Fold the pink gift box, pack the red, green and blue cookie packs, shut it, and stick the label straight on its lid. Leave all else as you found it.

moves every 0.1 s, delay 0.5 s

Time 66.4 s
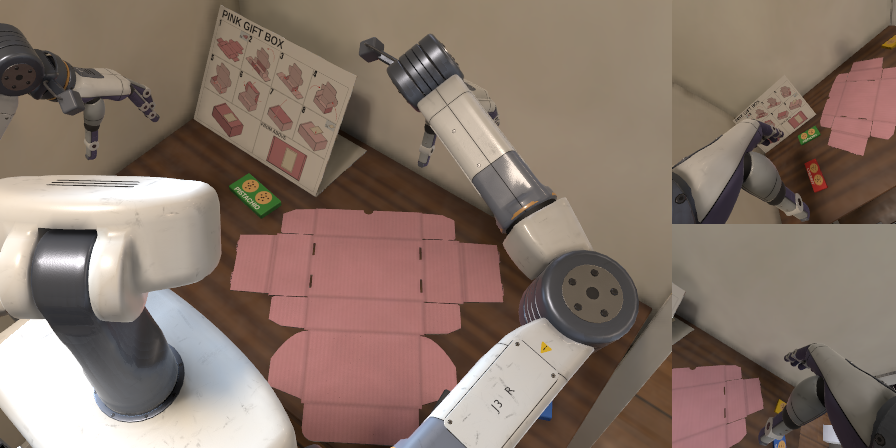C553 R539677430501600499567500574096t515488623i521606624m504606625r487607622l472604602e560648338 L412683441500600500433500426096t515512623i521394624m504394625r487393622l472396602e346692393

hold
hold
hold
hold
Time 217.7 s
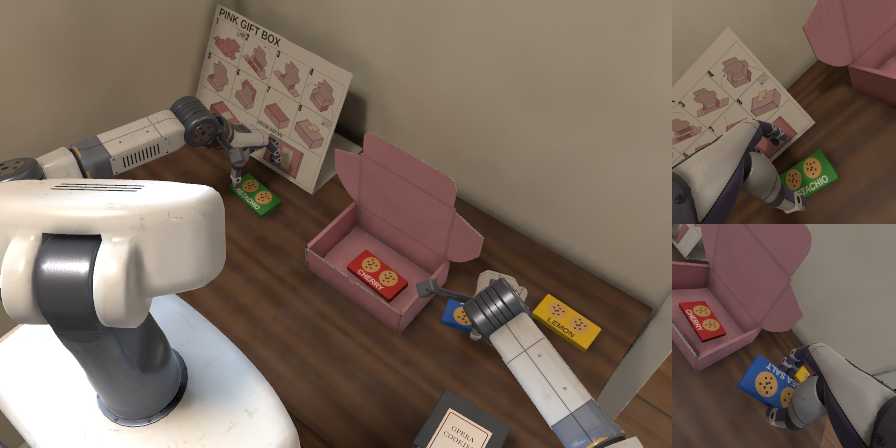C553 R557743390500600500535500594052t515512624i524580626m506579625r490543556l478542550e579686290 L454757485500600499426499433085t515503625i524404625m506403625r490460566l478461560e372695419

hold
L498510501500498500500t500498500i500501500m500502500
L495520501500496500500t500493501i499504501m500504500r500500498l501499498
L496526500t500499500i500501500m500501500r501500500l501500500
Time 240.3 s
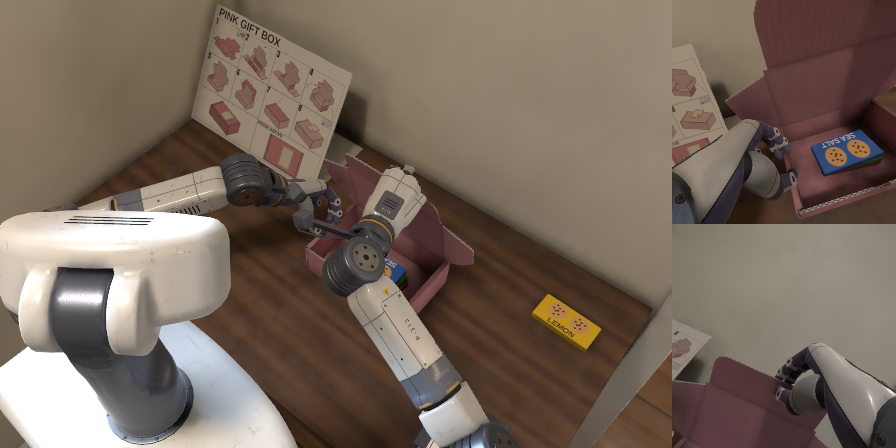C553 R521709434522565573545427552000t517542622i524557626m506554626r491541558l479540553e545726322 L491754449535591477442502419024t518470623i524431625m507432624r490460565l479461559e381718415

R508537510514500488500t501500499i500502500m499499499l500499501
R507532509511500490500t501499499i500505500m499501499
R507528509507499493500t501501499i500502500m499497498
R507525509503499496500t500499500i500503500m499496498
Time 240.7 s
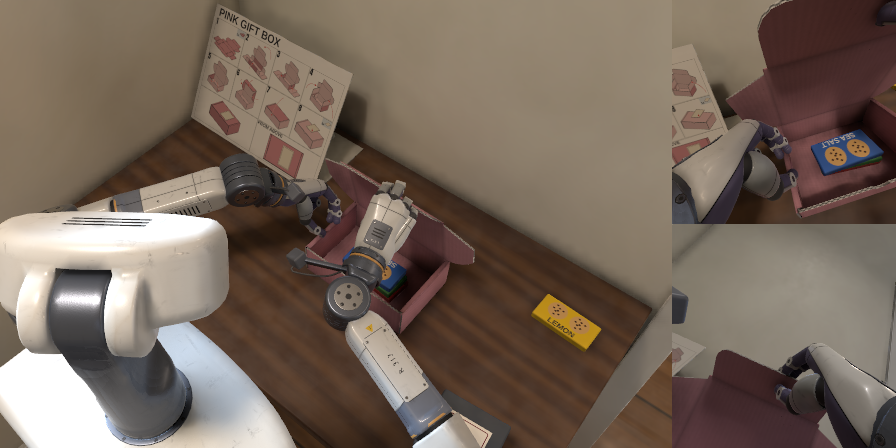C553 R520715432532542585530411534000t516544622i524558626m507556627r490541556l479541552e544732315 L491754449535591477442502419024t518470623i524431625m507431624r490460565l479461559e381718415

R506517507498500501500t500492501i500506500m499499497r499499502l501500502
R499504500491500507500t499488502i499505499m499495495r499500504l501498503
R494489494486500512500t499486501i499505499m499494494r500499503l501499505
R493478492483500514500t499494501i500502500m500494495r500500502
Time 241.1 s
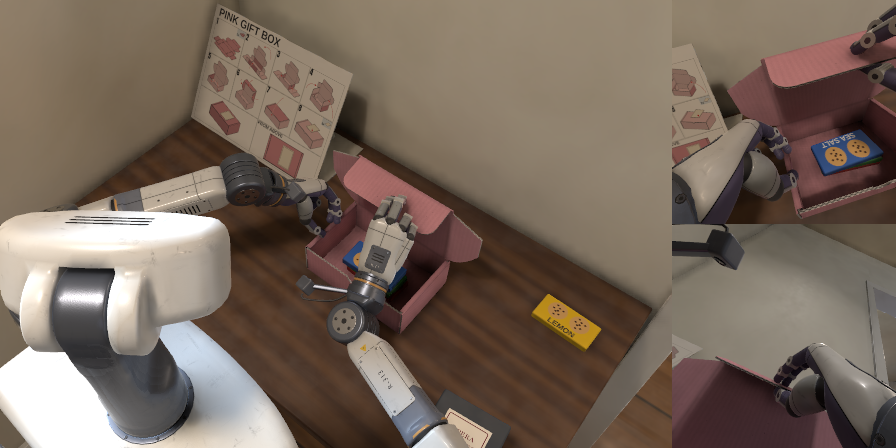C553 R522725435537523590516403518005t516540623i524559626m507562628r491541557l478540552e541734315 L491754449535591477442502419025t518471623i524431625m507432624r490460565l479461559e381718415

R495478494485500513500i500501500m500495496r500500502l500500503
R498486498m500496498r500500502
R500496500496500503500i500499500r500500502l500500502
Rm500498500r500500502
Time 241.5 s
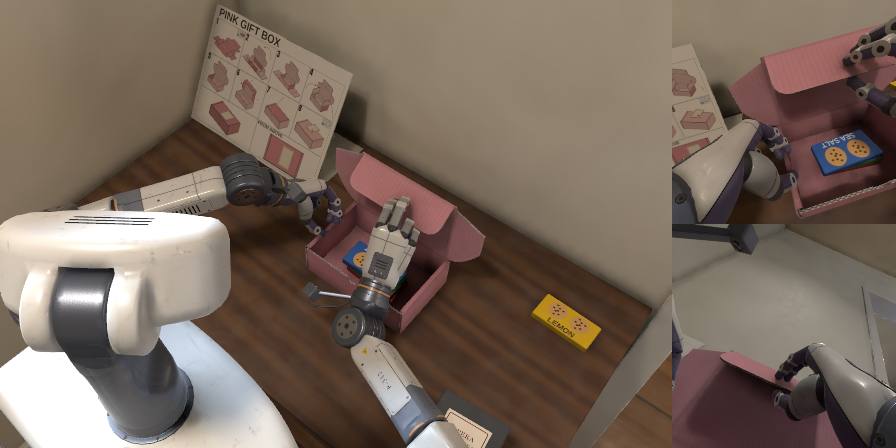C553 R524731436537520591514402516021t516533623i524566626m506571628r490541559l479539554e540734316 L491754449535591477442501419025t518472623i524431625m507432624r490460565l479461559e381718415

Rm500498501r500500502
R501501501r500500502 L499509498
R497492491m500498501 L491494500496500497500
R492481479500500501500t500497500i500503500m500501501e507500489 L480475505492499491500
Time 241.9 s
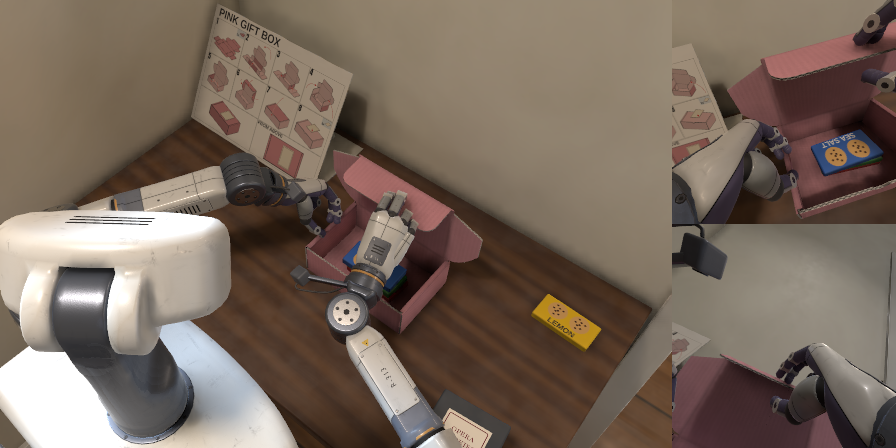C553 R521724433532541585528410533026t515527624i524568626m506567623r490540563l479539558e540736313 L491754449535591477442501419025t518472623i524431625m507433624r490460565l479461559e381718415

R499481471499499506500m500502501 L473461517490498486500
R511492471498497513500m500503501 L472457530489497485500t499502501m500499500r500500501l500500501
R523504474496496519500 L476464543489497484500
R527508476496495521500m500502500 L482470552489497484500
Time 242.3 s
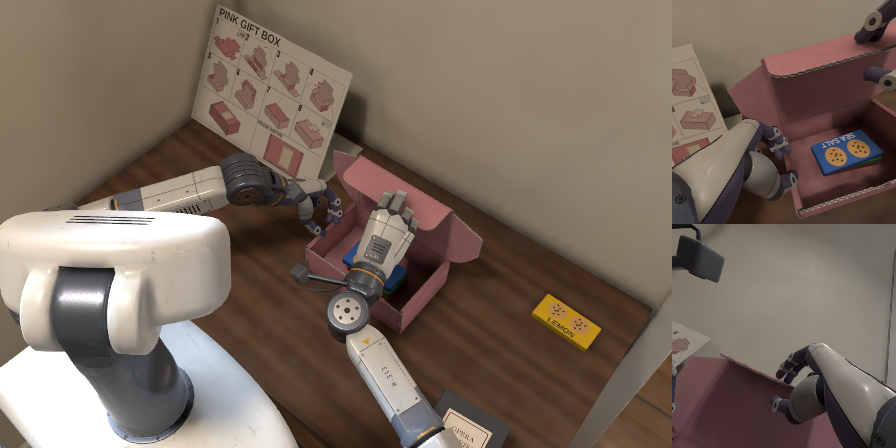C553 R521724433532542585528410534025t515527624i524567626m506567624r490540565l479539560e540736312 L491754449535591477442501419025t518472623i524431625m507433624r490460565l479461559e381718415

R528509477495496521500e522493468 L493471554489497484500
R527508478495496520500e523490469 L506470550489498484500
R529507480495496520500e524486471 L524479533489498484500
R532507483496496520500m500498499e524484471 L539493516490497484500
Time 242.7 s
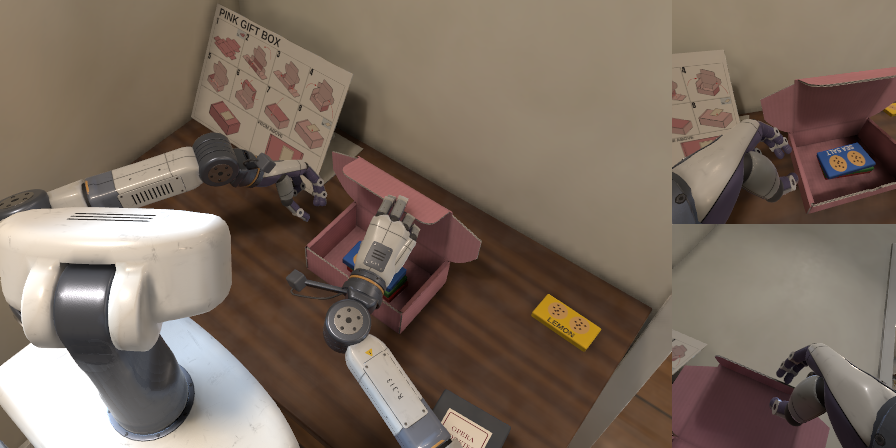C553 R520718426530544585532412535029t515524624i524570626m506568625r490540566l479539560e544736306 L484744452545584469443501418029t516475624i524431625m507431625r490460565l479461559e370708416

R535504487496496520500 L535503503493498489500
R536502491496495520500
R537500495495495521500 L503500500
R537499498495496521500
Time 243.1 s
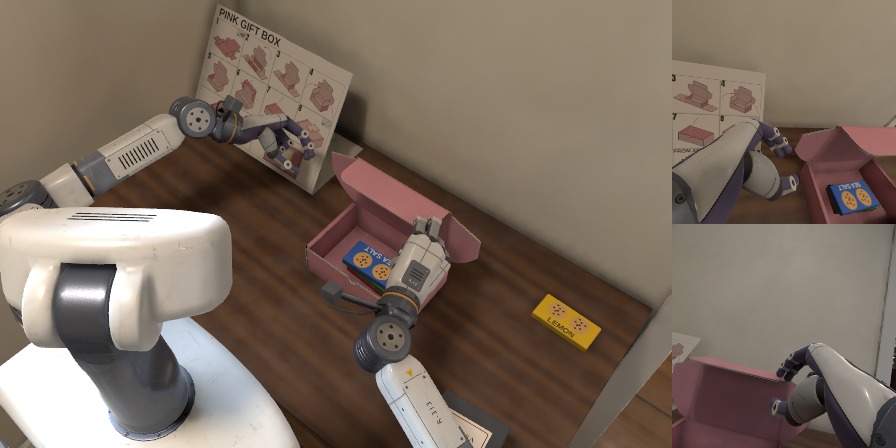C553 R530721415509556583554428543032t515524624i524570626m506572626r490540566l479539560e552734294 L480730473564565459447500415031t515476625i524431625m507430625r490460566l479461560e374708418

R537499500495496520500
R539500501495496520500
R537502502495496520500
R535503505495496521500e521463500
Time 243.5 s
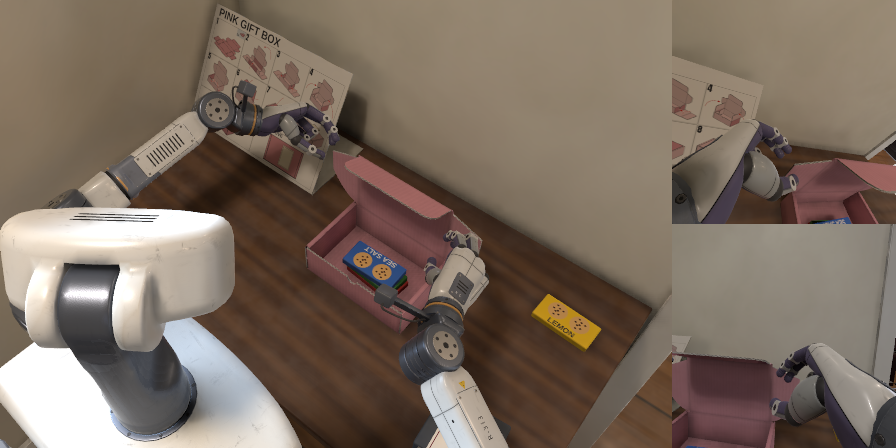C553 R542724410489560579568447550031t515524624i524570626m506570625r490540566l479539560e561727284 L492728477574550455448500414031t515476625i524431625m507430625r490460566l479461560e386716420

R523508512496496521500
R510513519496496520500
R499514517497497514500
R498507509498498507500
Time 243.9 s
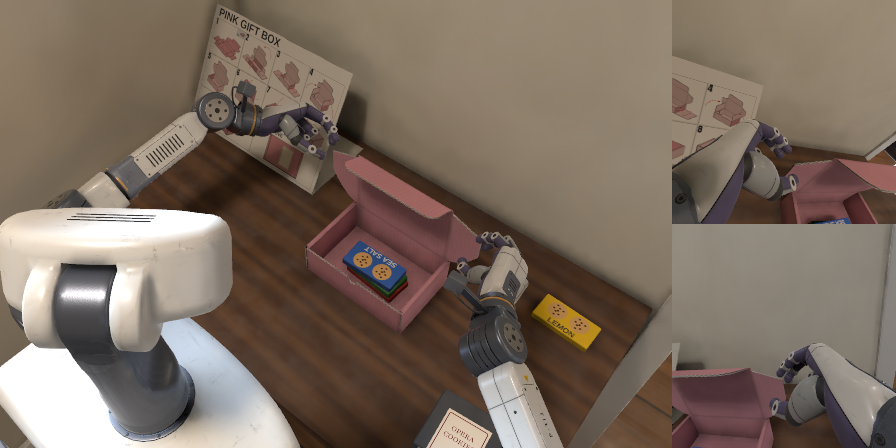C553 R556723409468559574576470557031t515524624i524570626m506570625r490540566l479539560e570716280 L491727477574550455449500414031t515476625i524431625m507430625r490460566l479461560e385716420

hold
hold
hold
hold
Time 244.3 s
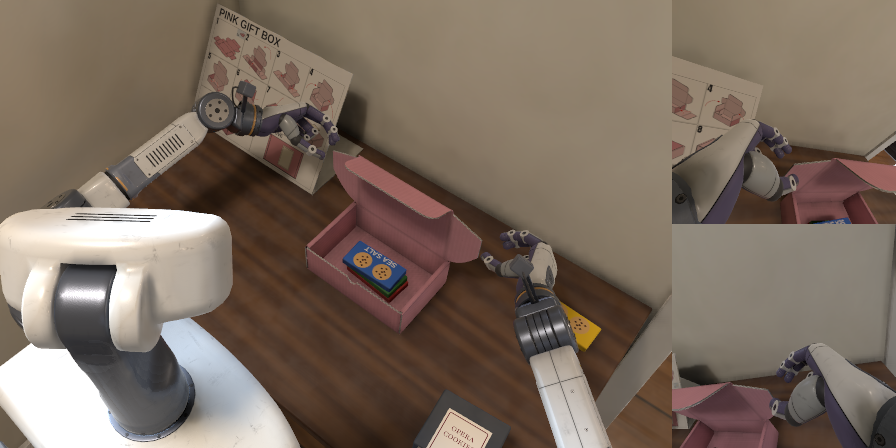C553 R564726413449552568578494562031t515524624i524570626m506570625r490540566l479539560e576705282 L491727477574550456449500414031t515476625i524431625m507430625r490460566l479461560e385716419

hold
R499500499
R498500499
hold
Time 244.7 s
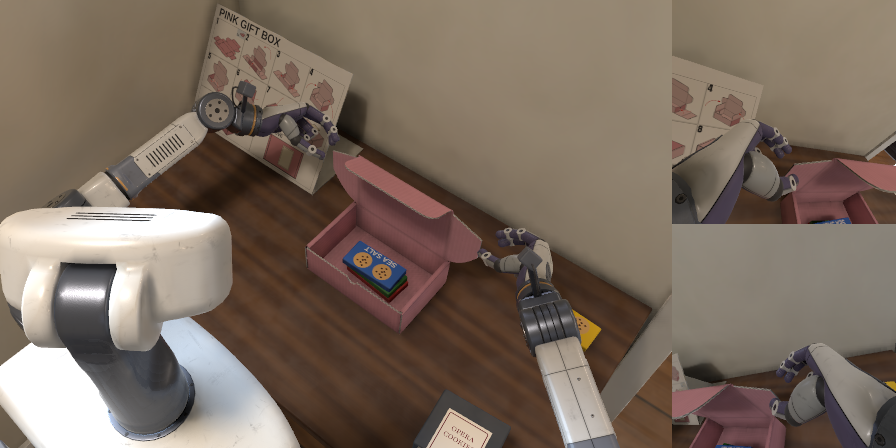C553 R564727415445550567577500564031t515524624i524570626m506570625r490540566l479539560e576704285 L491727477574550456449500414031t515476625i524431625m507430625r490460566l479461560e385716419

R499500500
hold
hold
R494505505500502500500i500499500 L506505495t500497499m499501500
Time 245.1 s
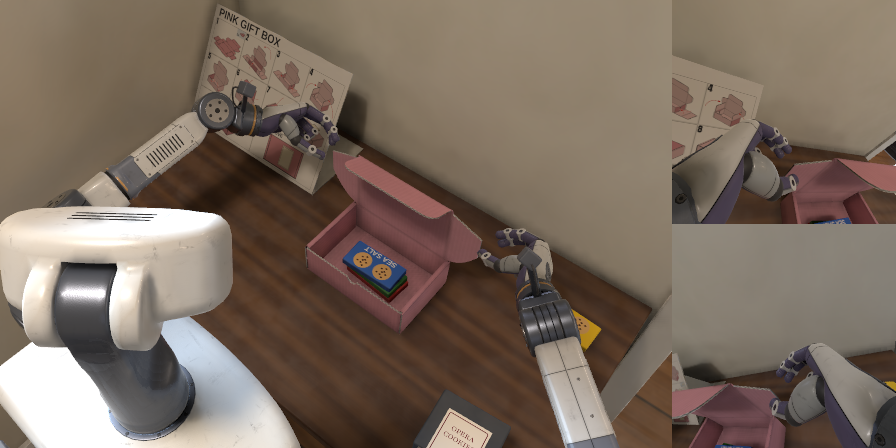C553 R564727415445550567577500564031t515524624i524570626m506570625r490540566l479539560e576704285 L491727477574550456449500414031t515476625i524431625m507430625r490460566l479461560e385716419

R489509510500503500500t500505499i500497499m500499500l500500499 L512509490500499500500t500493498i500503499m499503499r500500499l500500499
R485512513t500505500i500494500m500496501l501500500 L516512488t500494500i500505500m500505500r500500501l500499500
R489510512 L514510492m500505500r500500501l501500500
R493506508t500503500i500496500m500495500 L509506495t500498501i500503501m500504501l500500501
Rt500501500m500498500 Lt500498500i500501500m500501500r500500499l500501500
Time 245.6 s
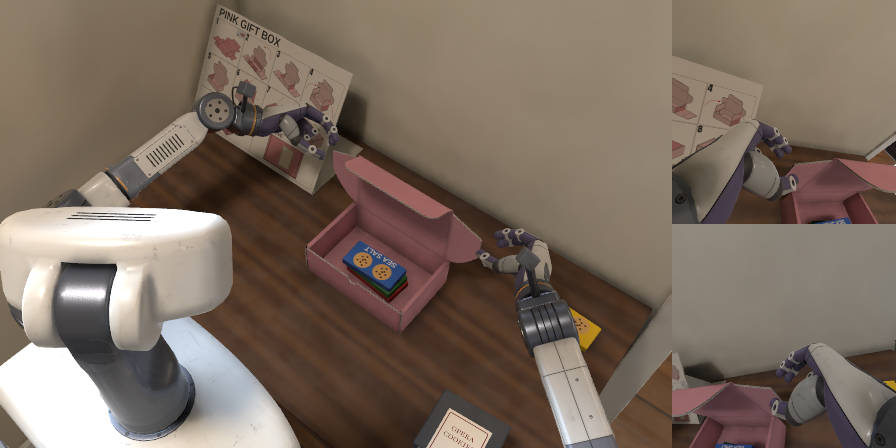C553 R563727415445550567577500564031t515524624i524570626m506570625r490540566l479539560e576704285 L491727477574550456449500414031t515476625i524431625m507430625r490460566l479461560e385716419

Rt500505499i500497499m500497499r500500499l500500499 L500500499t500493498i500504499m500504499r500500498l500500498
Rt500501500i500499500m500499500r499500500l499500500 Lt500495500i500506500m500506500r500500499l501500500
Rt500504499i499497499m500497499r500500499l500500499 L500500500m500505500r500500501
Rt500502500i500496500m500495500r500500501l500500501 Lt500498501i500504500m500504500r500500501l500500501
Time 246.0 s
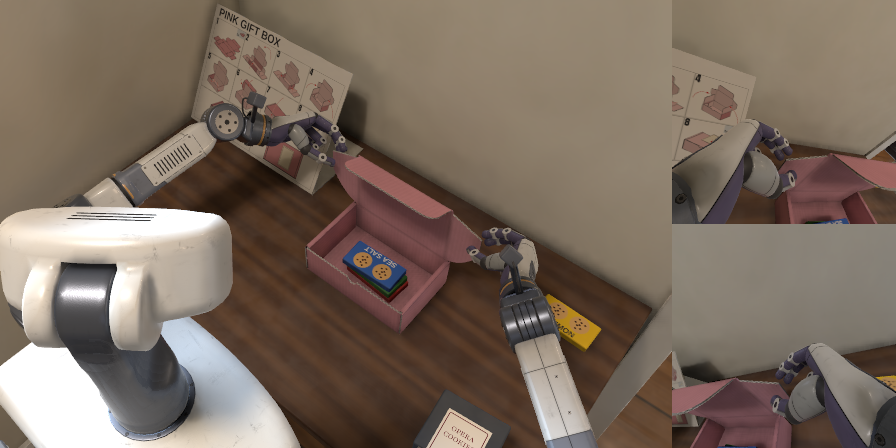C553 R559731419447550568579500562023t515528624i524565626m506567626r490540566l479539559e573710289 L496731474575550456449500414021t515470624i524435625m506434625r490460566l479461559e387718419

Lt500496500i500506500m500505500
Rt500501501i500497501m500496501 Lt500495500i500506500m500505500
Rt500502500i500496500m500495500 Lt500495500i500506500m500505500
Rt500503500i500495500m500495500 Lt500499499i500502499m500501499
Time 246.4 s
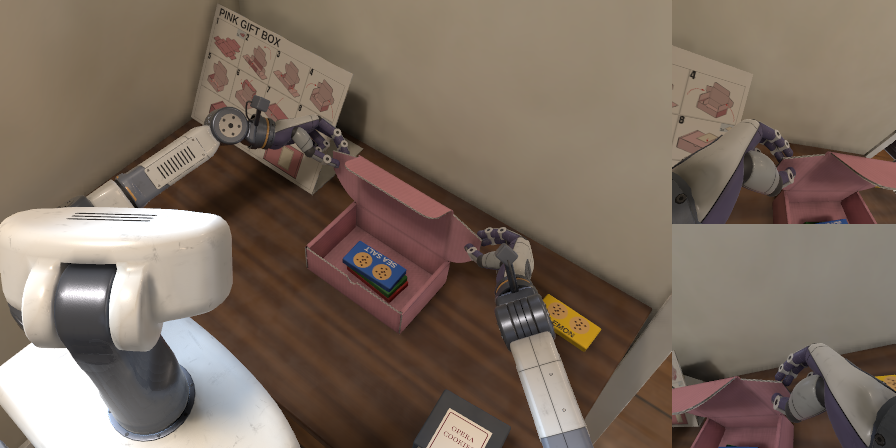C553 R558732420447550568579500562016t515531624i524562625m506563625r490540565l479539559e572711290 L497732473575550456449500414011t515465624i524439625m506439625r490460565l479461559e387718418

Rt500504500i500495500m500494499 Lt500494497i499502498m500502498r500500499l500500499
Ri500495500m500500499 Lt501490496i499504498m500504497r500500497l501500497
Rt499503501m500501500 Lt501488496m500505498
Rt500501499i500499499m500498499 Lr500500497l501499497
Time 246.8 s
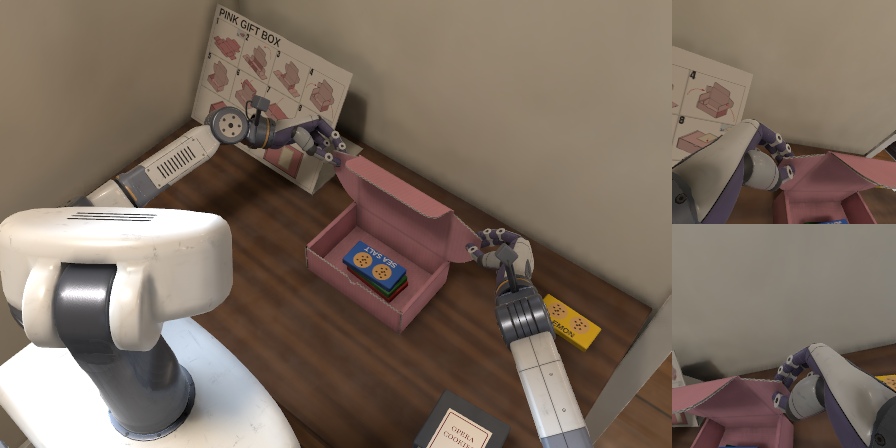C553 R558732420447550568579500562010t515533624i524558625m506559625r490540566l479539560e572711290 L497732473575550456449500414002t515462625i524445626m506445626r490460566l479461560e388718418

Rt500505498i499497499m500495499r500500498l500500498 Li498505498m499505498r500500497l501500497
Rt501509496i498495498m499494498r500500497l501500497 Lr500500497l500500498
Rt501510497 Lt501490497r500500497l500500498
R499500500500501500500t501510497i499495498m499495498r500500497l501501497 L499500499499499500500
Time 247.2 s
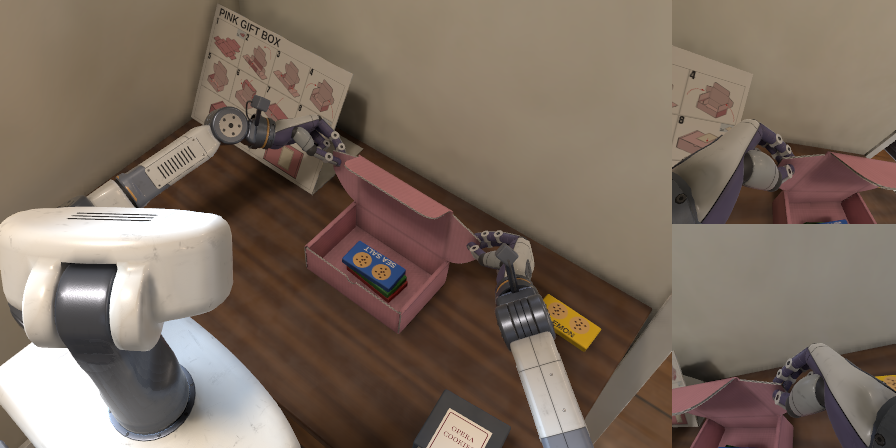C553 R558732420447550568579500562002t516537624i524553626m506554625r490540566l479539560e572711290 L497732473575550456449500414000t515461624i524447625m506445625r490460565l479461559e388718418

R495501496500506500500r500500497 L495501495499492500500r500499497l500499498
R489501492500512500500r500500497l500500498 L492502489500485500500
R482501489500518500500r500500497l500500498e475537496 L490502481500481500500
R478501490500521500500 L491502476500480500500m500506497r499499498l500499499
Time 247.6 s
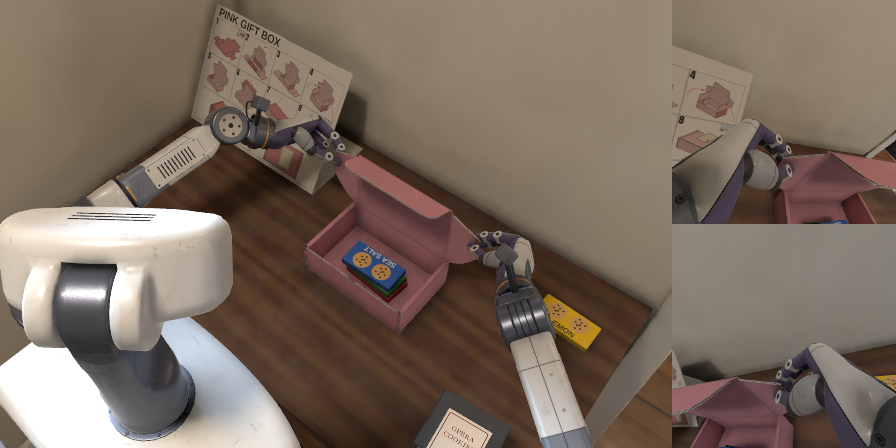C553 R558732420447550568579500562000t515537624i524552625m507553625r490540565l479539559e572711290 L497732473575550456449500414000t515460624i524447625m506445625r490460561l479461555e388718418

R476501493500522500500m500494497r500501497l500501498 L496501473500480500500
R474501497500521501500 L501501472500479500500
R472501501501521501500 L505500472500479499500t503491497r500498499l500499499
R472501504501521500500t502509497r499501498l500501498 L507501474500478499500
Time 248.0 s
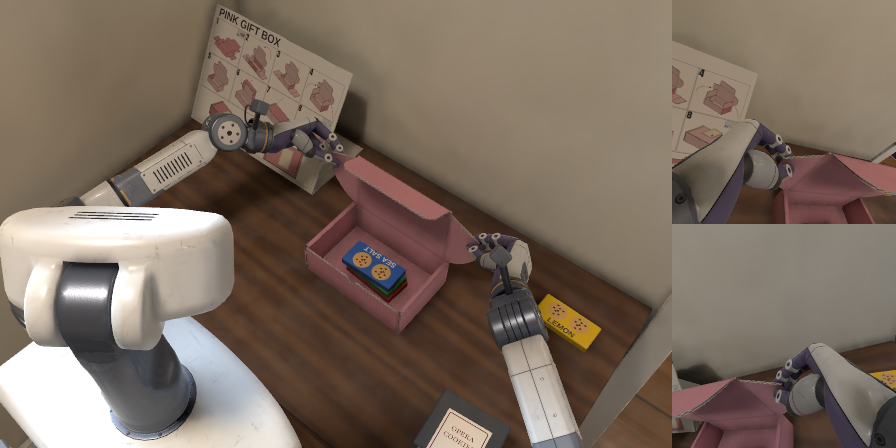C553 R557732419451550571583500556000t515538624i524551625m506553625r490540561l479540555e569716289 L496732472578550463457499410000t515460624i523447625m506445625r491459558l479460553e383717417

R473501508500521500500e459522535 L511501477500479500500t501490496m499503499
R474501511500521500500m500497499e460516538 L514501478499479500500
R477501513500520500500m500498499r500502499e462511540 L517501480499480500500
R479502513501518500500e464507536 L517501481500482499500
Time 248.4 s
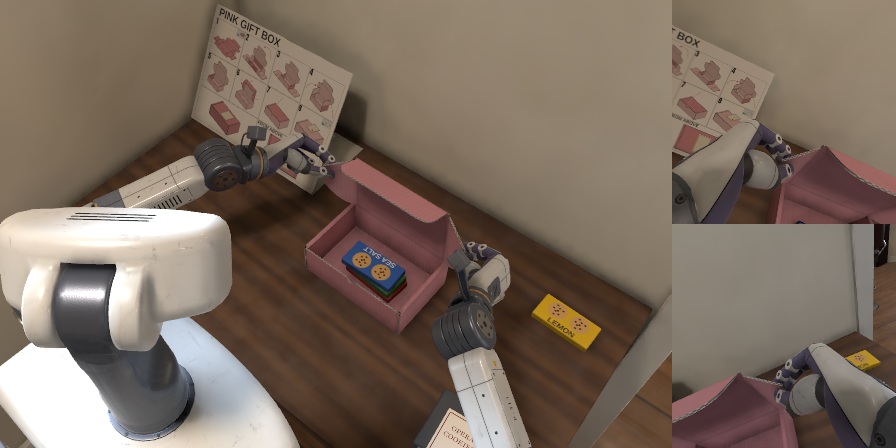C553 R551732415473551582595500532000t515539624i524552625m506552625r491541558l479540553e558729290 L493732464585551485482500402000t515460624i523446626m506446624r490458556l478459552e376723408

R480505507503514500500t498513496m500499500l500501500 L510505481501486497500t498488496m500502499
R479511499505509500500 L503510480501491495500
R479518490508504499500 L494518479501496492500e491508461
R480524486509500498500 L491524479502500491500t497489496m500504498
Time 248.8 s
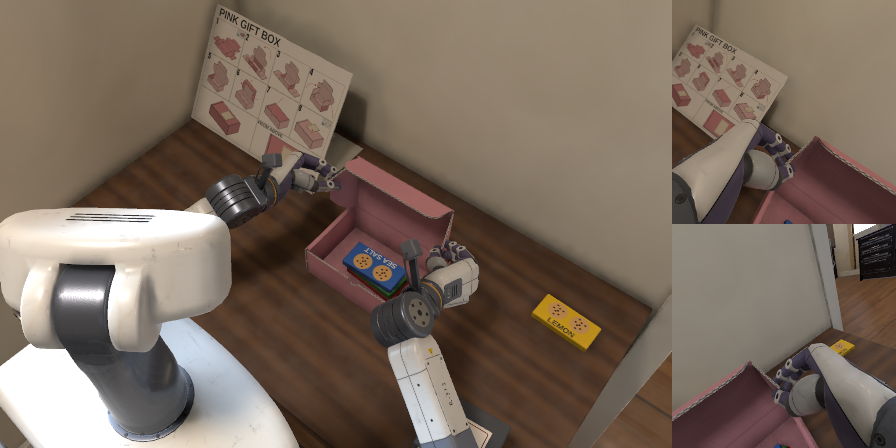C553 R542732417497550586600500504001t517536624i524553626m506551624r490542556l478541551e543738301 L496732457586550510511500401001t517462624i523444626m506447624r490457556l478458551e390741391

R483530485509498498500t496512496i497488496 L489531480503502490500
R485534485509498499500e496510471 L489535484503502490500
R489536487509498499500e498508474 L489537488502502491500e481497465
R493533489508498499500e500505478 L490534493501501492500e484496476
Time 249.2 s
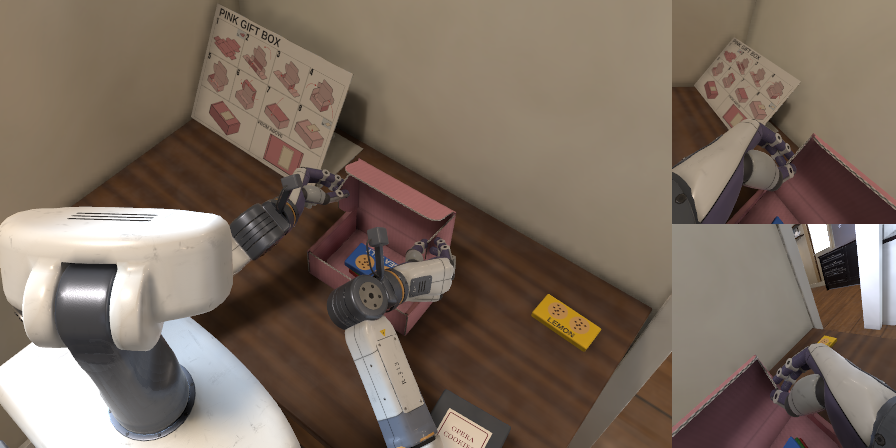C553 R537733418516547587598500482005t518535625i525557627m507552625r490543556l478542551e531741310 L498733451584547529533500405003t517462624i524442627m506445625r490457556l478458551e402750376

R498524493505498499500 L493525497501502495500e488496488
R501515495503498499500 L495516501500501497500t503489497m500506498e493498494
Rt502512496i497490496 L496508502
Ri497489496m499497498
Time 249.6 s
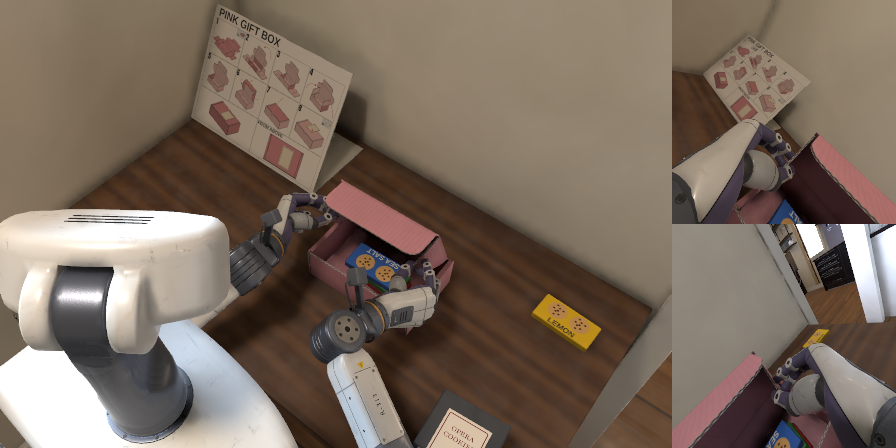C553 R531741412519535592598500480004t517536625i525558627m507552626r490543556l478542551e528746300 L493741445588534532534501406004t514462624i524442626m506444625r490457556l478458551e395751360

hold
hold
Lt503487496i498509497
Rt501506498i499495498m500499499 Lt502489496i499507497m500504498
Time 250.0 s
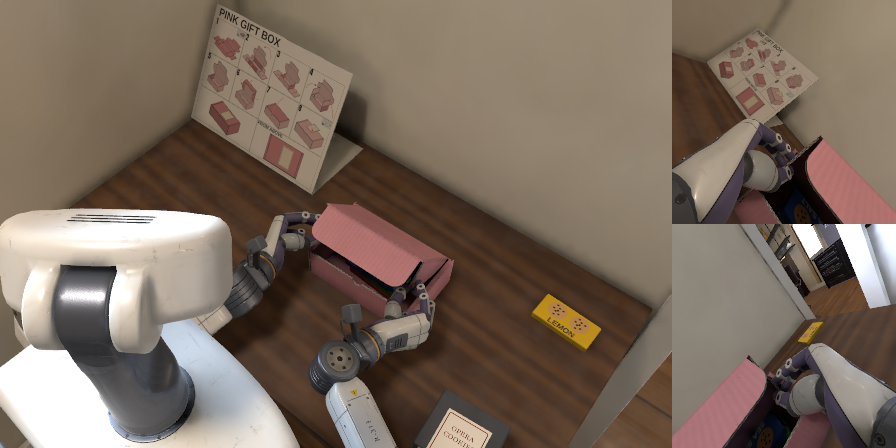C553 R530750408519526595598500481003t514536625i525555626m507553626r490543556l478542551e528748293 L490749443591526532533500406004t513463624i524444626m506444625r490457556l478458551e391750352

Rt499500500i500501500m501500500 L501502500t502490497i499507498m500503498
Rt500498500i500502500m500502500 Lt502491498i499506498r500500501
Rt500496500i500504500m500505500 Lt502492498m499503499r500501501l501501501
Rt500492500i500511500m500511500r500499502l500499501 Lt502493498r500501502l501501502
Ri500512500r500496504l501498505 Lm499502500
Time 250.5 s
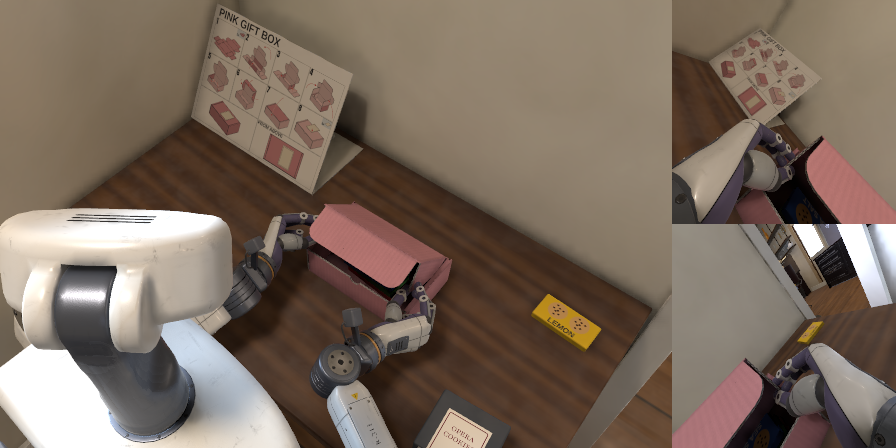C553 R530750408518526595598500481001t515537624i525554626m506552625r490543556l478542551e528748293 L489750443591525533534500406004t514463625i524444626m507445626r490457556l478458551e391750352

Rt500498500i499509499r500499505l500499503 Li498506498r500500502
Rt501501500i499501499r500499503l501498505 Lt501493498l500500501
R496500495i499497500r500501504l500500503 Lr500501501
R489498485 Lr500501501l500501501
R486497478i500498500r500501503l500500502 Lt501494498
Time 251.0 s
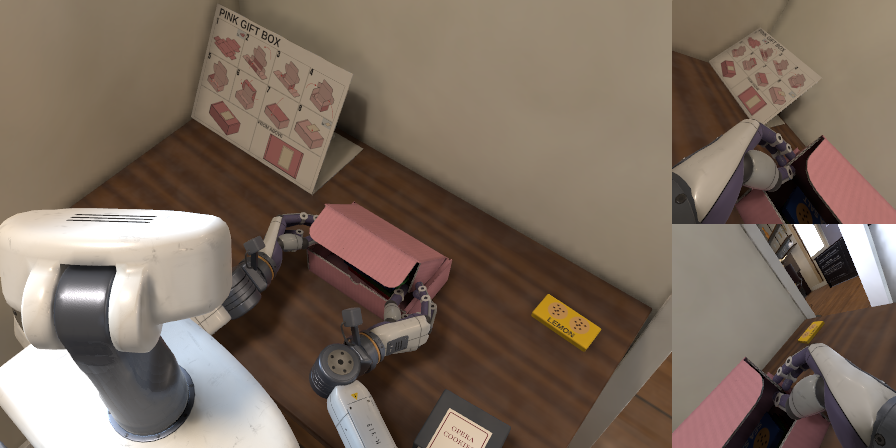C553 R530751408518526595598500482011t514532624i525559626m506558625r490543556l478542551e528748293 L489750443591526533534500406004t515463625i525444626m506445625r490458557l479459552e391750352

R490497477r500500502
R505495480499499500500t500488500i500511500m500512501 Lr500500501l501500501
R524492480497497500500t500478500i500522500m500522501r500499501l501500501e526491477
R536488482493493499500m500520500r500499501 Lm500501499
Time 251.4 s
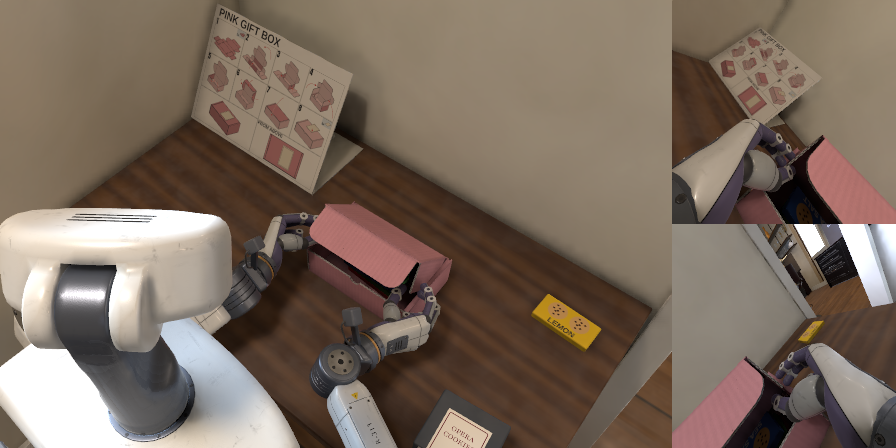C553 R530751408518526595598500482020t515530625i524567625m506564625r490541561l478540556e528748293 L489750443591526532534500406004t515463625i525444626m506445626r490458559l478459553e391750352

R536487487490488499500l501499501
R530484493487485499500
R524479497486483498500r500500501 L500501500
R517474501486483498500t500499500e545467497
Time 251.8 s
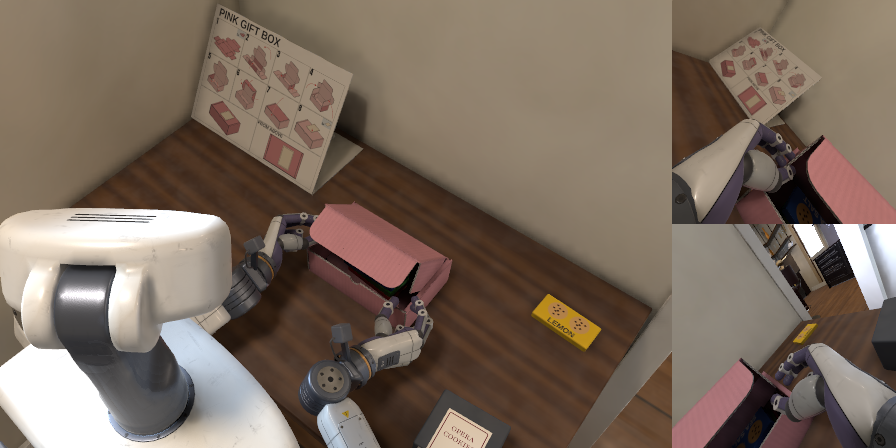C553 R526749400517526595598500482020t515530625i524564626m506564625r490541564l478540558e527749286 L489750443591526532534500406004t516463625i525444626m506445626r490459560l478460554e391750352

R511470505486483498500
R504469509485484499500
R499469512485484498500
R493471516485483498500
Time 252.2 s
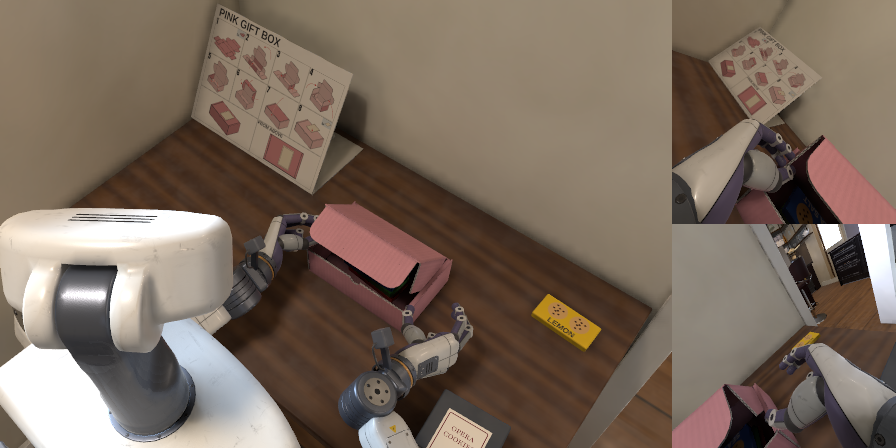C553 R539745394505537593600497496062t515509625i524586626m506586625r490540565l479539560e543742277 L489750443591526532534500406004t516463624i525444626m506445625r490459560l479460555e391750352

R489476521486483498500e523471534
R484483525486483499500
R480491528485484499500
R477496529485483499500
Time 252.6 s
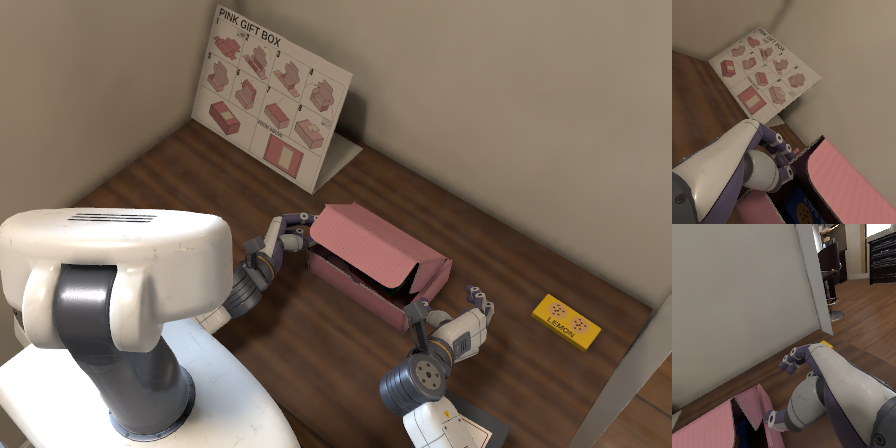C553 R543735395487554583598496518064t515507625i524586626m506586625r490540566l479539560e559730278 L489750443591526532534500406004t516463624i525444626m506445625r490459560l479460555e391750352

R476500529485483498500
R476501529486484498500
R476501529486484498500e495479544
R475503528486484499500e492478543
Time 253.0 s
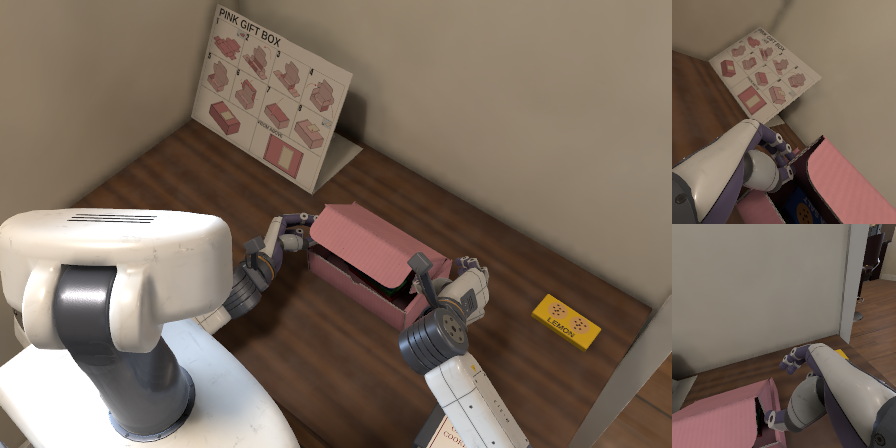C553 R539726402472569567592499539064t515507625i524586626m506586625r490540566l479539560e567719290 L489750443591526532534499406004t516463624i525444626m506445625r490459560l479460555e391750352

R475504528486484499500
R474507528487485499500
R472511529488486498500
R476517521493490497500t500501500m500499500 Lt500497499i499503499
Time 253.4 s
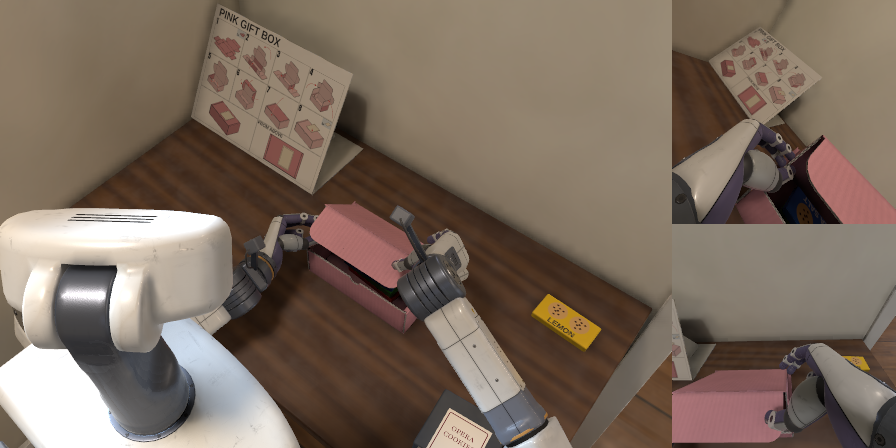C553 R529725412462581545581506558064t515507625i524586626m506586625r490540566l479539560e567712307 L489750443591526532534499406004t516463624i525444626m506445625r490459560l479460555e391750352

R483523509501495494500 Lt499500500i500501500m500500501
R493521499506499494500 Lt500502500i500498500m500497500
R498512497506500496500 Lt500504500i500495500m500495500
R500505498 Lt500507500i501489500m500492500r500500501l500500501
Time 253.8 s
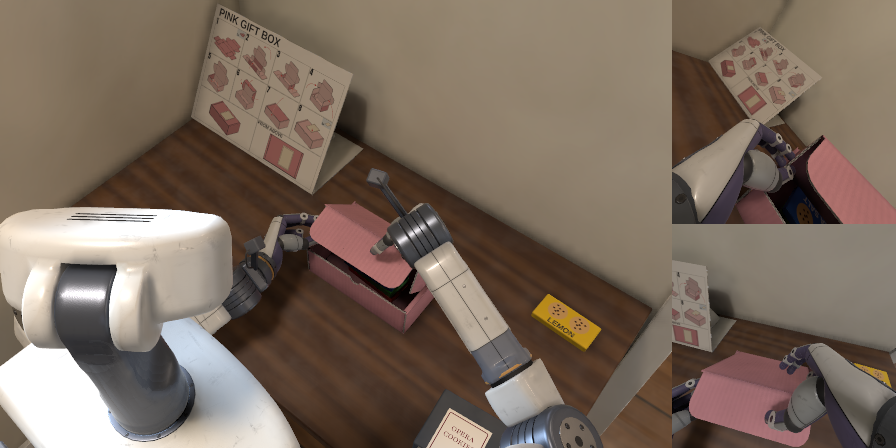C553 R519727422456587521568517572064t515507625i524586626m506586625r490540566l479539560e563705323 L489750443591526532534500406004t516463624i525444626m506445625r490459560l479460555e391750352

Li500491499r500500502l500500502
Lt500502500i499497499
Lr500500502l500500502
L496499495t500499500i499502500r500500502
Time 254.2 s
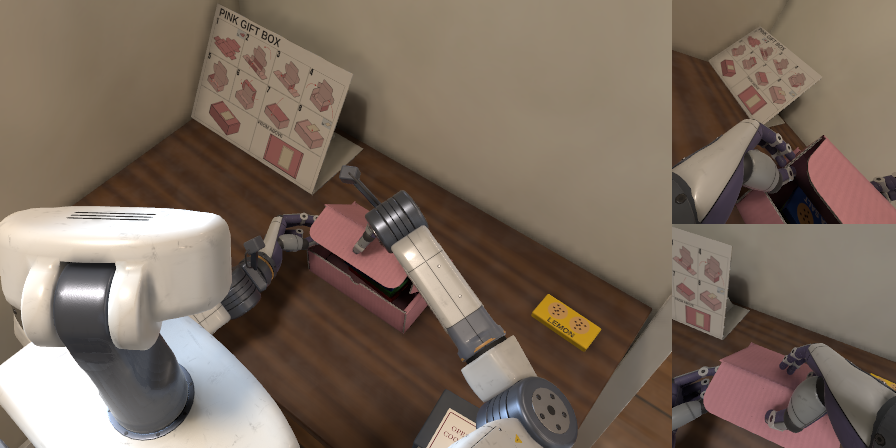C553 R513734427459590513562517577063t515508625i524586626m506586625r490540566l479539560e557706329 L489751443591526532533499406006t516465625i525444626m506445626r490459560l479460555e391750352

Rm499499500 L488498486l500500502e484495489
L481497482r500500502
L480496486
Rt499500500 L483495500501501503500t499494500i500505500m500506500r500501502l501501501
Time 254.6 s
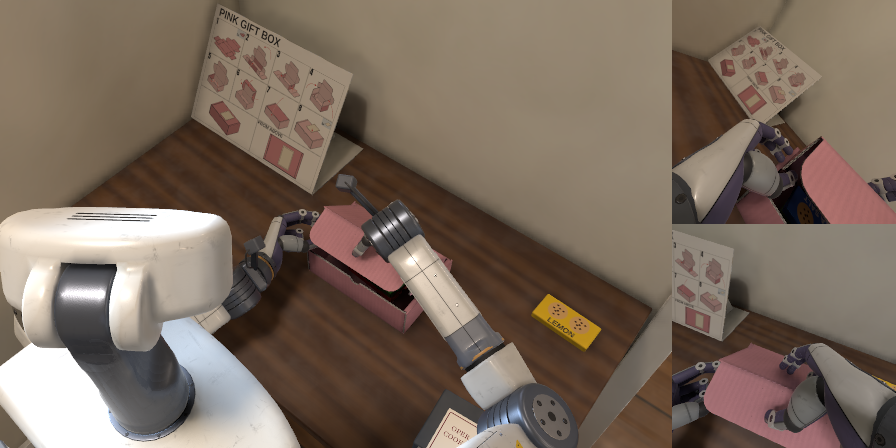C553 R512735426462591517562512578063t515508625i524586626m507586625r490540566l479539560e557707328 L489751443591526532533499406021t515471625i524434625m506437626r490459562l479460556e391750352

L488494516502504508500
Rm500498501 L493493528503506514500t500494500i500505500m500505500
L498493532504508517500t500496499i500502500m500502499
Rm500498500 L504494530504510518500t501495498i500502499m500503498r500500498l500500498e477472577
